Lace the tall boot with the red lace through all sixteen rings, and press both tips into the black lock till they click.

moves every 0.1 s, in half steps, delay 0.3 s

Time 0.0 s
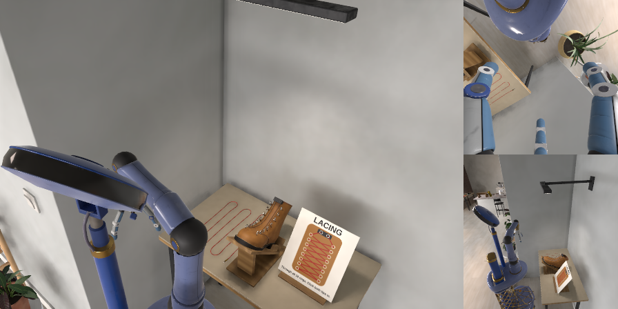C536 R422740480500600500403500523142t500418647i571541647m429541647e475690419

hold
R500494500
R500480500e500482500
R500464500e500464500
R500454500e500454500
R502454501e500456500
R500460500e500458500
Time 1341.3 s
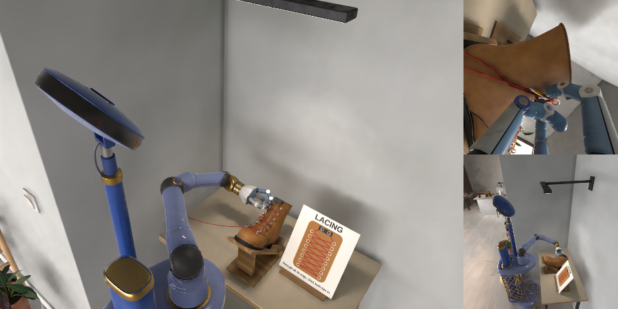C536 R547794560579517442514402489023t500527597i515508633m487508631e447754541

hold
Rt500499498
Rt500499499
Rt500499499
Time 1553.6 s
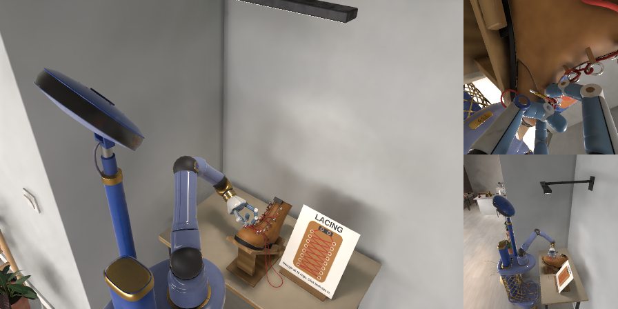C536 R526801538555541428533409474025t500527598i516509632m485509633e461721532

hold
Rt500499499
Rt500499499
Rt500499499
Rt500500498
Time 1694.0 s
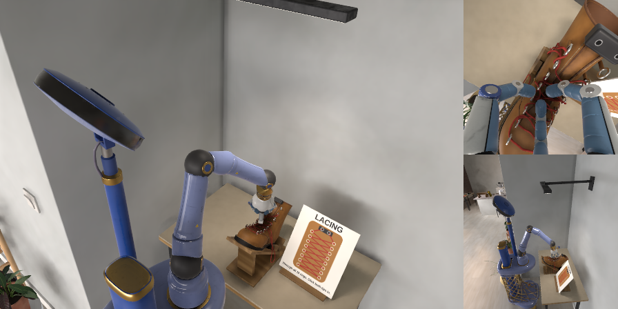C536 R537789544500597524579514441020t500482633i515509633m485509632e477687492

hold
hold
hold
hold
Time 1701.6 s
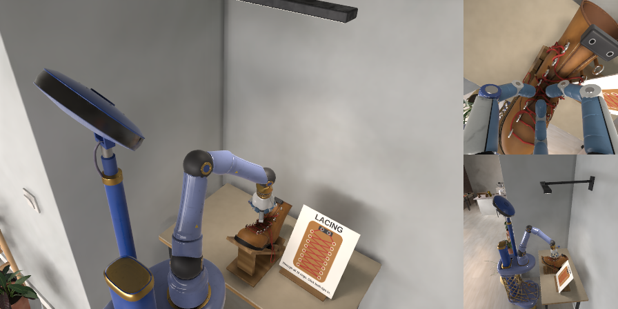C536 R536788544506598519580507440020t500482633i515509633m485509632e473687493

R477512522452504441500
R479518521451506443500
R479530521450510445500
R485546519447514448500
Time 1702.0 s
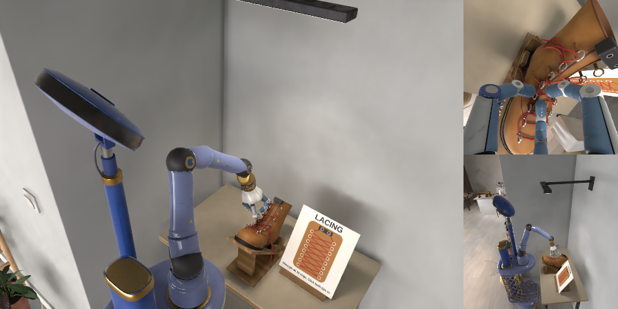C536 R532791547544589485571456445019t500482633i515509633m485509632e451697509

R490560517445518451500
R495566515448520455500
R496566514452520456500
R499552508462516468500
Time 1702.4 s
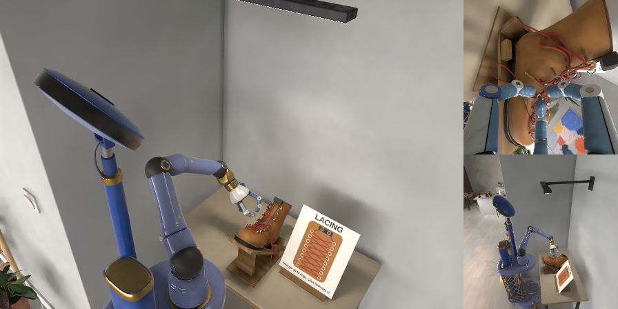C536 R530797550566560456546420461019t500482633i515509633m485509632e434730529

R498534504475510478500
R500516500
R500506500497500497500
hold
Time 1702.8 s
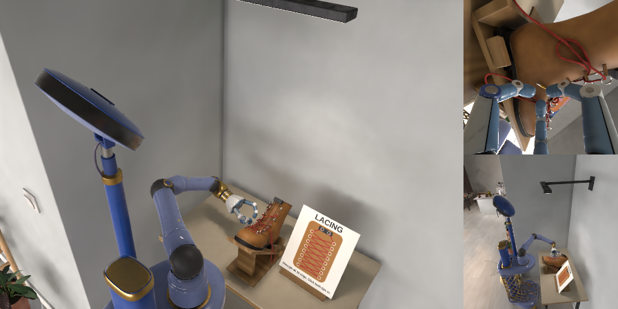C536 R529809552570521432516402487019t500482633i515509633m485509632e438760538

hold
Rt500504503
Rt500504504
Rt500508498
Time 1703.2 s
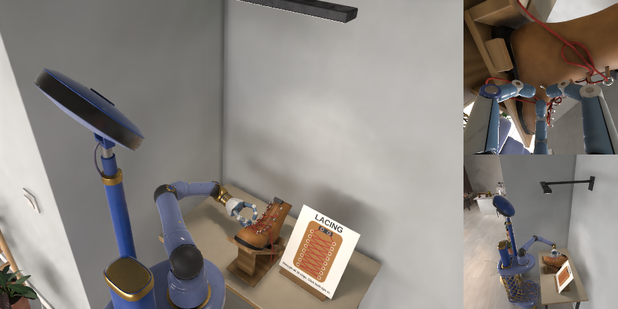C536 R529809552571519432515402488019t500482633i515509633m485509632e438761538

Rt500510495
Rt500510495
Rt500510495
Rt500510494
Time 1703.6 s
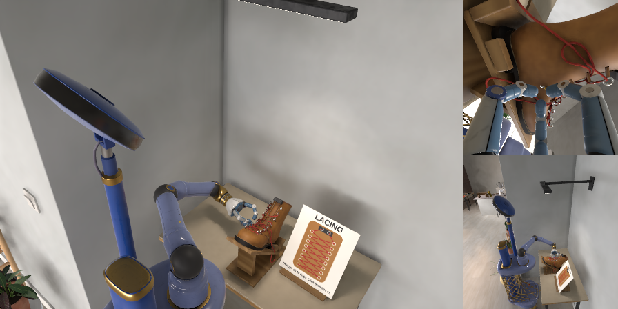C536 R529809552571519432515402488014t500490633i515509633m485509632e438761538

Rt500509494
Rt500509493
Rt500509493
Rt500508493
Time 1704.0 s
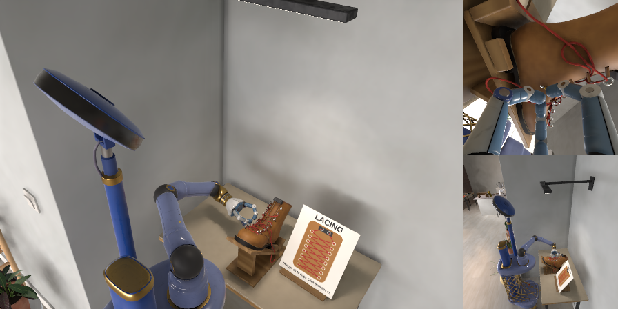C536 R529809552571519432515402488009t500502626i515509633m485509632e438761538

Rt500508492
R503498499t500508492
R511488490501502503500t500507492
R520478480t500507492
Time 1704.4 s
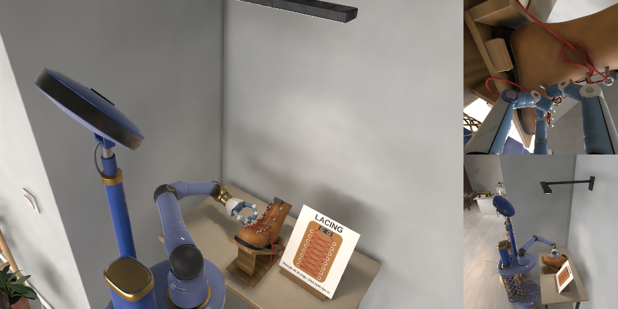C536 R529809552571519432515402488016t500512617i515509633m485509632e438761538

R522482479t500506491
R518492484t500506492
R511498490t500506492
Rt500504494
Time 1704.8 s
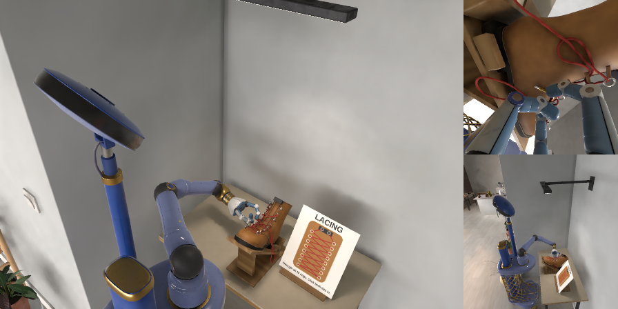C536 R532806549570520431516402487022t500521607i515509633m485509632e438758538

hold
Rt500501499
Rt500501501
hold
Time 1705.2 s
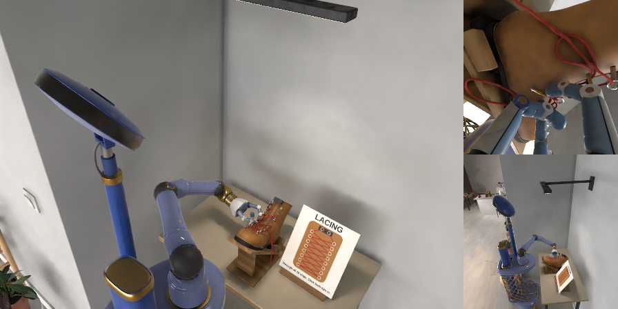C536 R533806547570520431516402487025t500527599i515509633m485509632e439758538

R503500499t500500498
R503500497t500499499
R503500497t500499499
R502500496t500499499
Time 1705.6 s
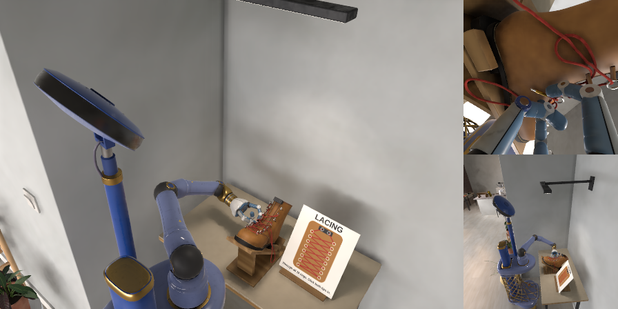C536 R534806547570520431516402487026t500527599i515509633m485509632e439758538

R503500497t500500499
hold
R503500497t500501501
hold
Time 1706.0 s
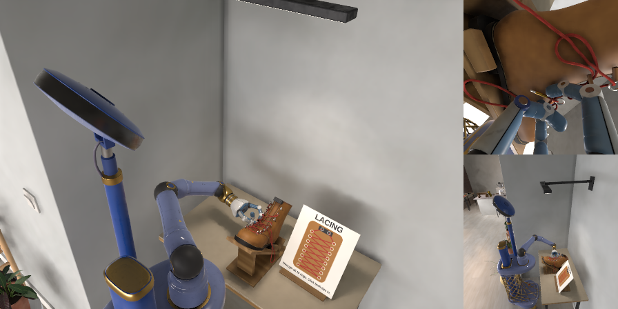C536 R534806547570520431516402487025t500527598i515509632m485509632e439758538

R500500500t500501502
hold
Rt500499498
Rt500499499
hold
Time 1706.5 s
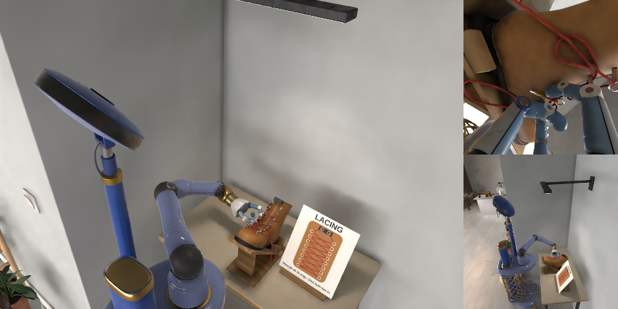C536 R534806547570520431516402487025t500527598i515509632m485509632e439758538

Rt500500499
Rt500500499
R501500498502496501500t500500501
R501500498502492501500
R502498496501492498500
R502500496501492498500t500501501
hold
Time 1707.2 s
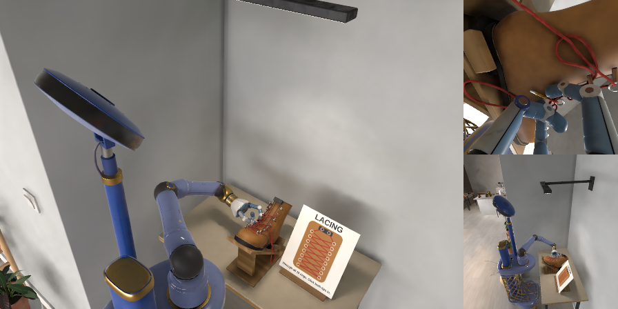C536 R534806547571521433516402487025t500527598i515509632m485509632e437757538

Rt500500498
R503500499t500499499
hold
Rt500499499
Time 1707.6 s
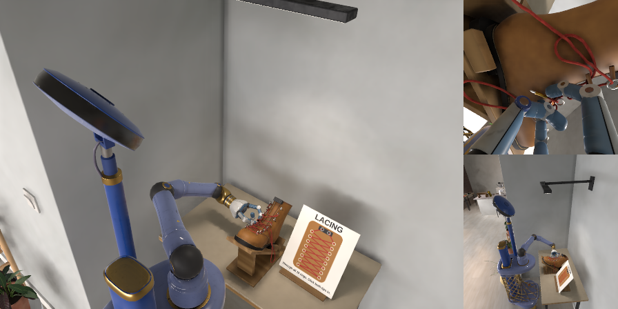C536 R534806547574520436516402487025t500528599i515509633m486509631e435757537

R503500499500502500500t500500499
R503500497499506502500t500501500
R503502497499508502500
R503502497499508502500t500501502
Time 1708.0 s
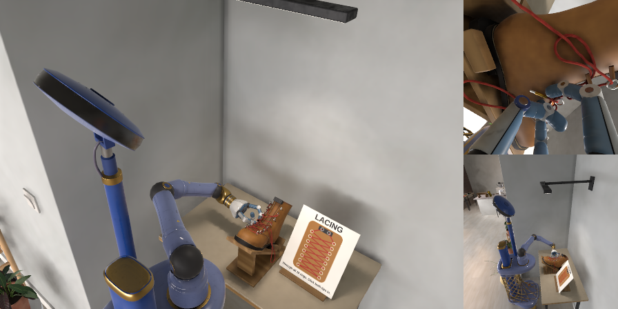C536 R534806547574520436516402487024t500527597i515509633m486508631e435757537

Rt500500502
hold
R502500496500502500500t500499499
hold
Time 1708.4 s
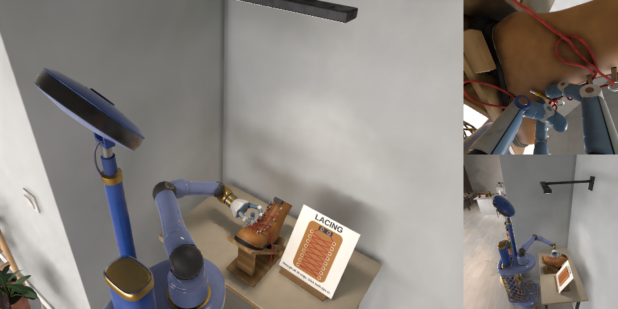C536 R534806547571521432516402487025t500528599i515509632m485509632e438757538

hold
Rt500500499
hold
hold
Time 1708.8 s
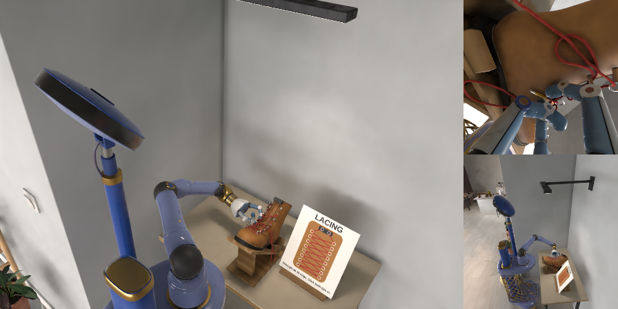C536 R534806547570521432516402487025t500527598i515509632m485509632e438757538

Rt500500501
R502498496
Rt500501502
hold
Rt500500499
Rt500499499i496498501m503498501
hold
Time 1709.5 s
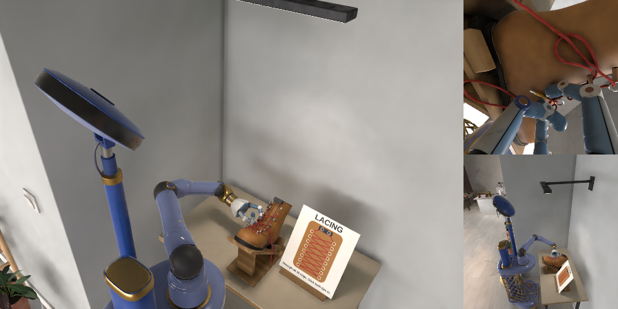C536 R534806547570521432516402487025t500527599i515508632m485509632e438757538

Rt500499499i497499501
Rt500500499i500500501m500499501
Ri501501502
Rt500501501i501500502m498500502
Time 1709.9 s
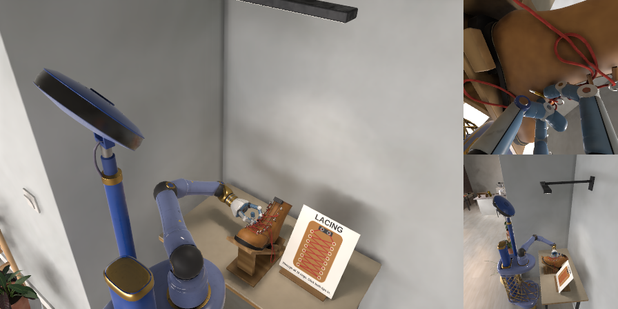C536 R534806547570521432516402487020t500527598i512506632m488507633e438757538

Rm497500502
hold
hold
hold
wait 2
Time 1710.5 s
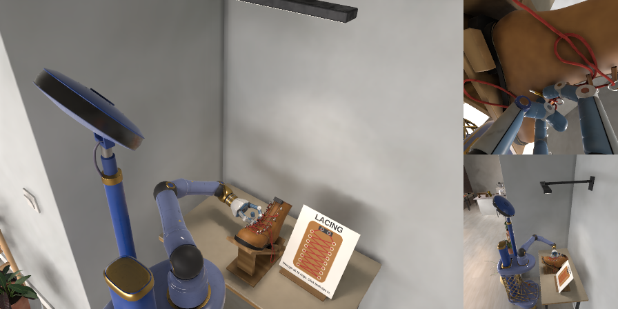C536 R534806547570521432516402487020t500528599i511506633m487507633e438757538

hold
Ri496498501m504498501
hold
R503502497
R503502497t500500501i500500501m500500501
Rt500500502i502501502m498501502
Rt500500501i503501502m497501502
Rt500499498
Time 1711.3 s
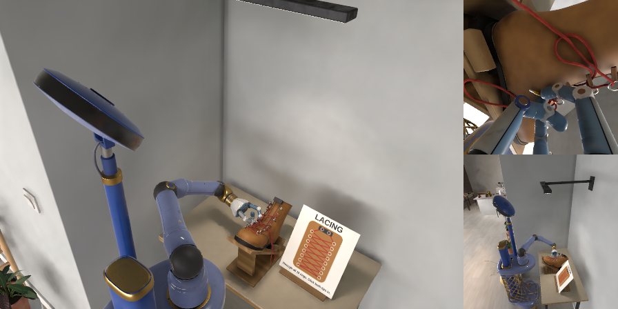C536 R534806547570521432516402487015t500528599i508505633m491505633e438757538

hold
hold
R501498498
R500498500
R497496503i501500501m499500501
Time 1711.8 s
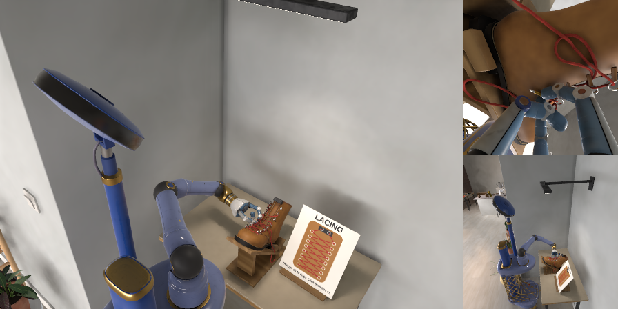C536 R534806547570521432516402487015t500527598i508505633m490506634e438757538

R496494505t500500501i499500501m501500501
R492492507t500501501
R492492507t500501502
hold
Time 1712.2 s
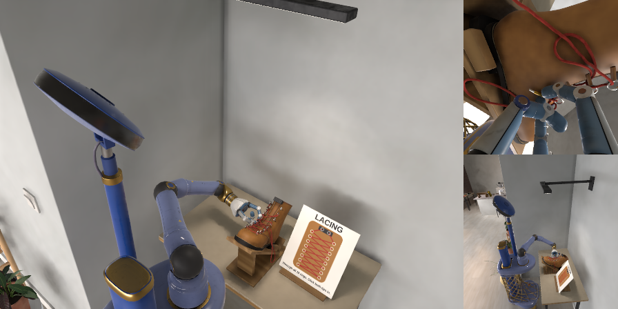C536 R534806547570521432516402487017t500527598i510505635m489506635e438757538

Rt500499499
Rt500499499
Rt500499499
Rt500500499
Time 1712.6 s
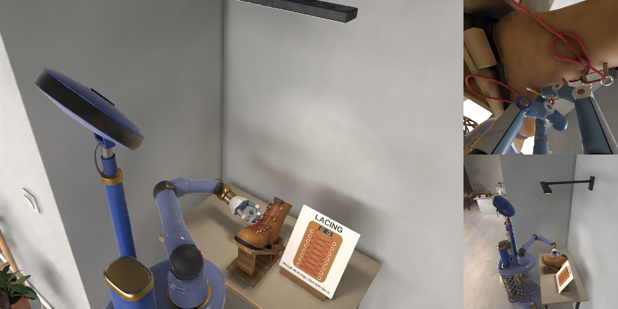C536 R532804549570521432516402487016t500528600i508505635m490505635e438757538

hold
R499500502t500477527i500500498m502499498
R497498503t500462533i505502498m497502498
R496500505t500460528i507504498m494504498
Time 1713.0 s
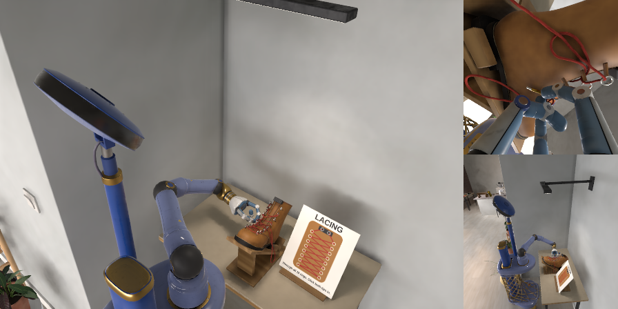C536 R532804549570521432516402487016t500527598i508505635m490505635e438757538

R496502505499500497500t500473513m494504499
R497504503
R499504502500500500500
R500504500
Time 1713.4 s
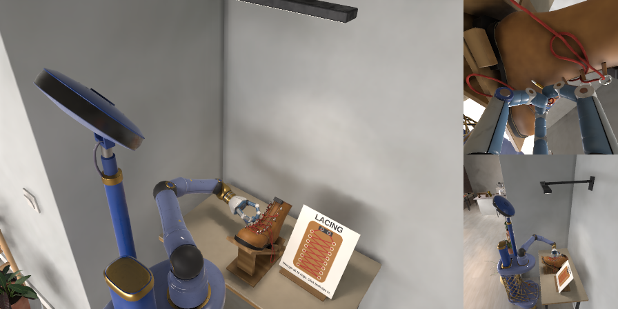C536 R532804549570520432516402487010t500491629i513507633m487507633e438757538

hold
hold
hold
Rt500504504
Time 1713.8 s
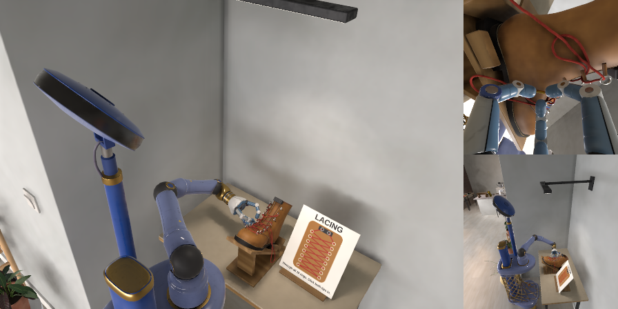C536 R531805550570520432515402487019t500483633i515509633m485509633e438758538

hold
Rt500508498
Rt500510495
Rt500510495
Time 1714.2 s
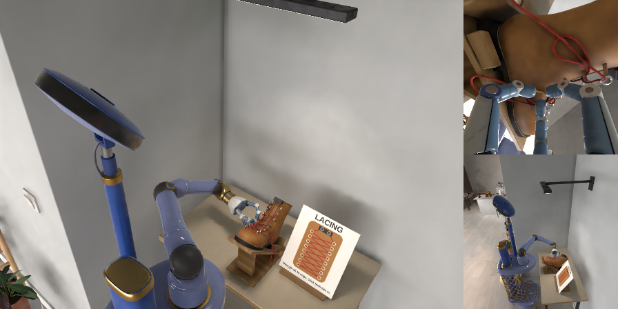C536 R531805550570520432515402487018t500484635i515509633m485509633e438758538

Rt500510495
Rt500510494
Rt500509494
Rt500509493
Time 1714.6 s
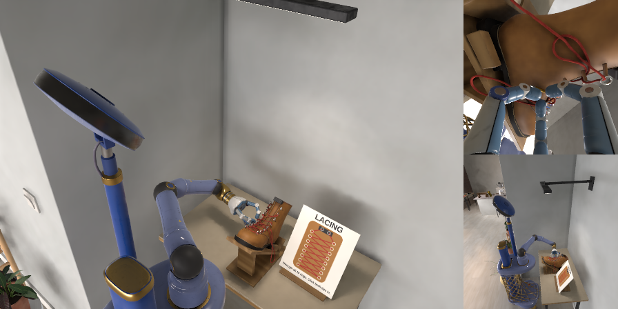C536 R531805550570520432515402487010t500495631i515509633m485509633e438758538

Rt500509493
Rt500508493
Rt500508492
Rt500508492
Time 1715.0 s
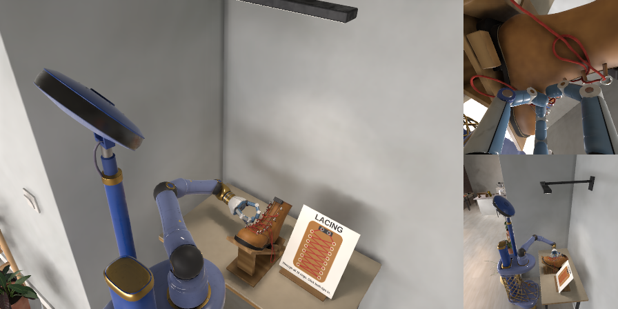C536 R531805550570520432515402487012t500508622i515509633m485509633e438758538

Rt500507492
Rt500507492
Rt500506491
Rt500506491
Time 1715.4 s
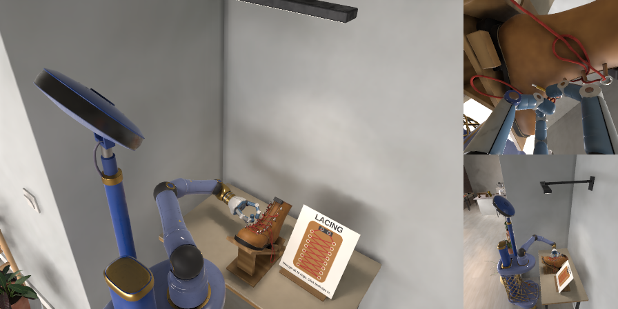C536 R531805550570520432515402487019t500518613i515509633m485509633e438758538

Rt500505491
hold
hold
Rt500501499
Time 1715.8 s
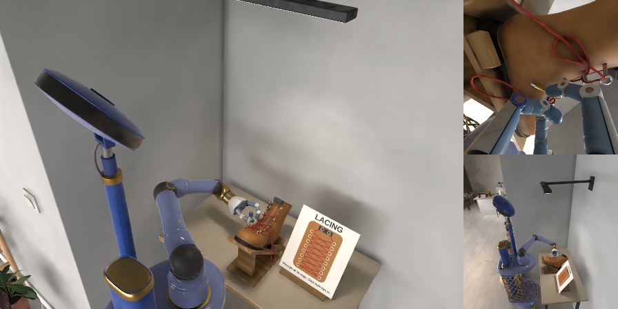C536 R531805550570520432515402487024t500525602i515509633m485509633e438758538

Rt500501501
hold
hold
Rt500499499
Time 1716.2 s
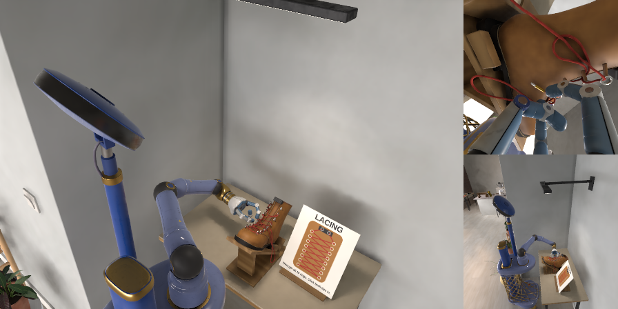C536 R531805550570520432515402487025t500527599i515509633m485509633e438758538

hold
hold
Rt500500499
hold
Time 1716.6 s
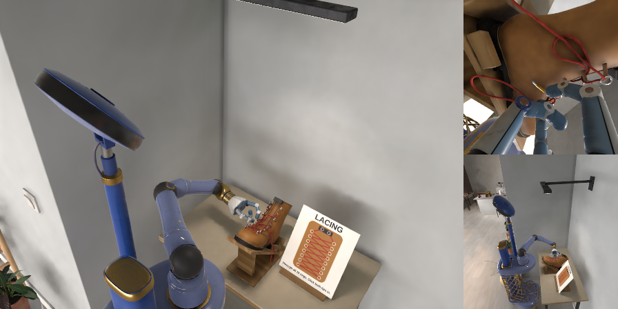C536 R531805550570520432515402487025t500527599i515509633m485509633e438758538

hold
Rt500500501
Rt500501501
Rt500501502
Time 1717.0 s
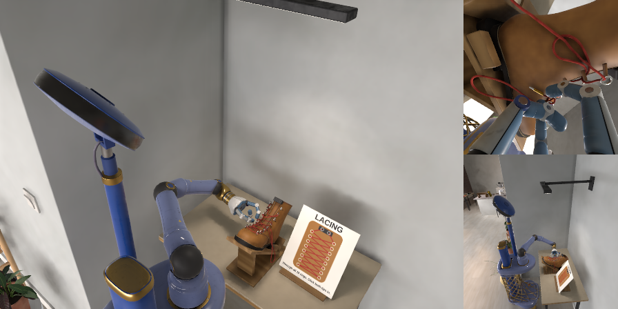C536 R531805550570520432515402487025t500527598i515509633m485509633e438758538

hold
Rt500499499
Rt500499499
hold
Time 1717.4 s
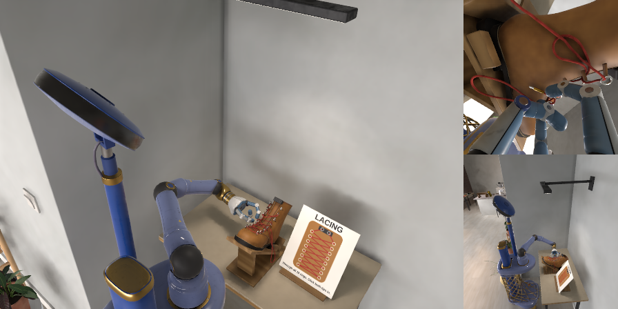C536 R531805550570520432515402487026t500528600i515509633m485509633e438758538

Rt500500499
hold
hold
Rt500500501
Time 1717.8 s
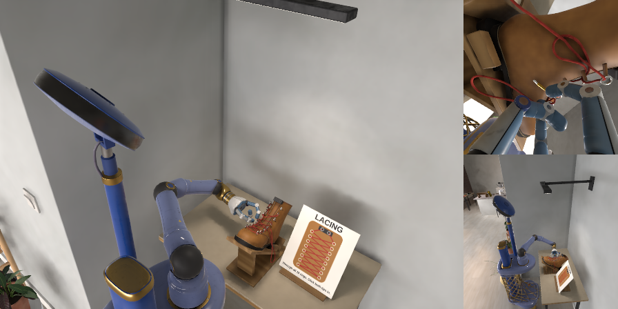C536 R531805550570520432515402487025t500527599i515509633m485509633e438758538

hold
Rt500501502
R502500496
R506502492t500500498
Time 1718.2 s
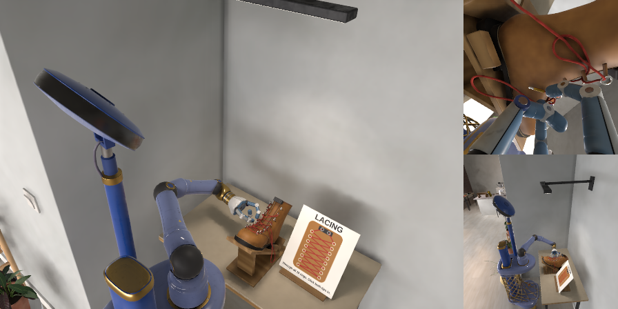C536 R531805550570520432515402487025t500527598i515509633m485509633e438758538

R508502488t500499499
R509502489
R507502490t500499499
Rt500500499
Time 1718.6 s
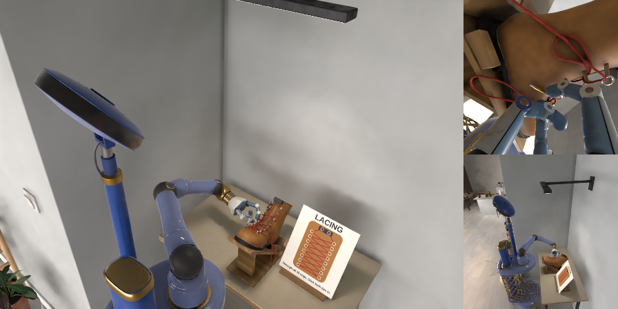C536 R532806549570520432515402487026t500528599i515509633m485509633e438758538

hold
Rt500500501
Rt500500502
Rt500501502
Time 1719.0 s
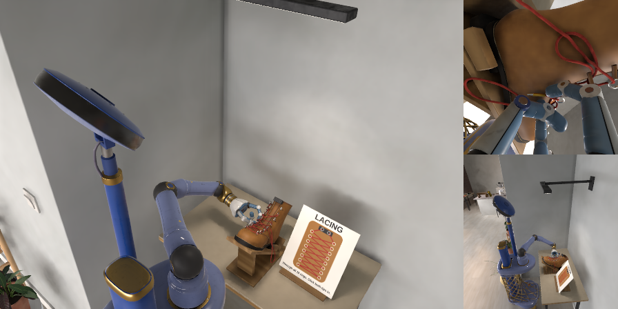C536 R533806547570520432515402487025t500527597i515509633m485509633e438758538

hold
R503500499t500500498
R503500497t500499499
R503500497t500499499
